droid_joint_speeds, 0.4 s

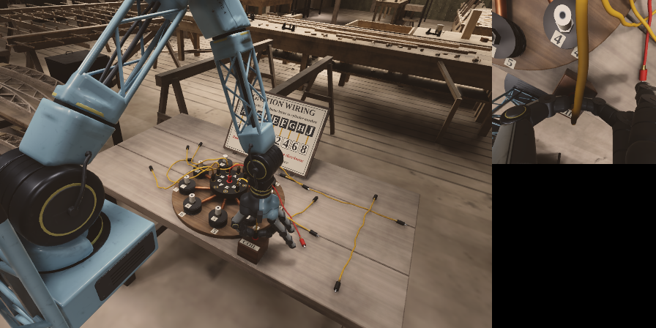R joints 4 42 -30 133 66 21 -27, 460 -233 931, 1 -1 -100, 44 -90 1, 8, tips 0 -18 157, 30 112 167, 0 13 160, -30 110 168. Torso joints 644. Base. Camera -123 -454 1621, 75 35 -56, 46 -88 6

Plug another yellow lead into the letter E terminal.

[-0.04, -0.03, -0.05, 0.01, -0.06, 0.03, 0.05, 1.00, 0.000, 0.000, 0.000, 0.000, -0.023, 0.013, 0.000, -0.003, -0.003, 0.000, -0.016, 0.009, 0.000, 0.000, 0.000, 0.000]
